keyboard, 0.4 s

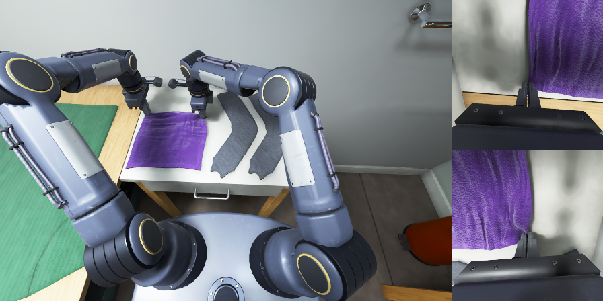R -91 622 518, 0 100 2, 5 -2 100, 2. L -311 620 533, 0 100 2, -5 2 -100, 2. Base. Head 3 60. Camera 1444, 0 87 49, 100 0 0

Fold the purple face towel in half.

R> a4 r54 s55 i5 x2 L> a4 r54 s56 i5 x2
